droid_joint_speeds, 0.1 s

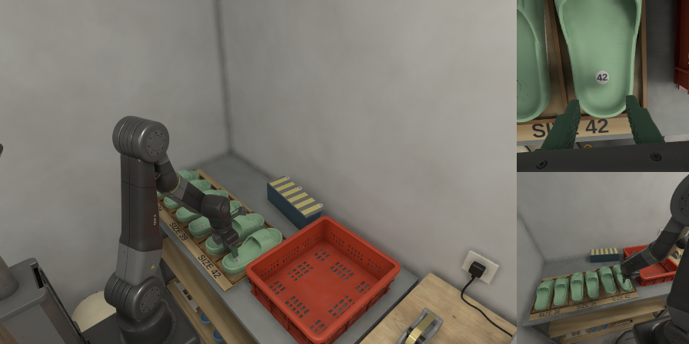R joints -22 27 118 -8 27 29, 417 62 109, 15 -1 -99, 0 -100 1, 48. Torso joints 486. Base. Camera -20 -688 1034, 51 65 -56, 78 -63 -3

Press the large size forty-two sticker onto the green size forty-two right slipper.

[-0.24, -0.64, 0.72, -1.45, -0.49, 1.61, 0.20, 0.000, 0.000, 0.000, 0.00]
